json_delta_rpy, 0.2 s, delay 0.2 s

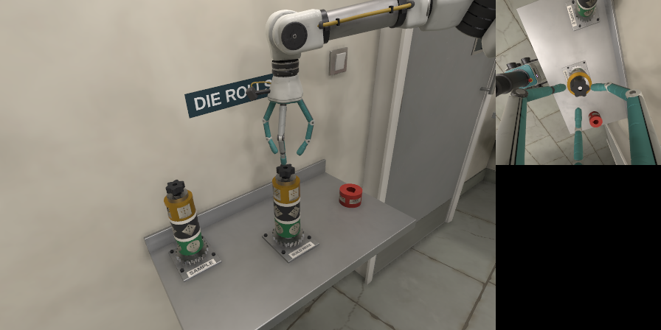R 590 -91 1104, 3 1 -100, 66 -75 1, 59, tips 0 -36 199, 31 18 199, -31 18 199. Base. Camera 67 322 1444, 76 -43 -48, -54 -84 -10

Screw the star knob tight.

{"arm": {"position": {"x": -0.3, "y": 0.1, "z": -8.2}, "thumb": {"thumb_x": 0.0, "thumb_y": -6.3, "thumb_z": 1.7}, "index": {"index_x": 8.0, "index_y": 4.5, "index_z": 2.3}, "middle": {"middle_x": -7.4, "middle_y": 4.3, "middle_z": 2.2}}}
